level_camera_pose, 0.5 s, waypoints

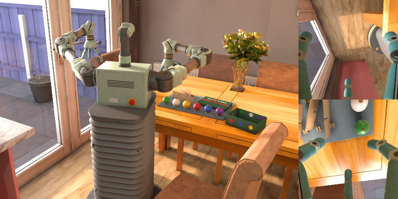R 139 665 2003, 0 100 -1, -94 0 -35, 90, tips 0 -58 147, 43 25 147, -44 25 147. L -418 576 2154, 0 100 0, 98 0 -19, 142, tips 0 82 147, 71 -41 147, -71 -41 147. Base. Camera 1619, 1 38 93, 100 -1 0
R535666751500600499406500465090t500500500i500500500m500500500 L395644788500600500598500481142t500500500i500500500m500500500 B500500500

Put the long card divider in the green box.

R558684751500600500427500432051t500519500i480489500m519489500 L396644788
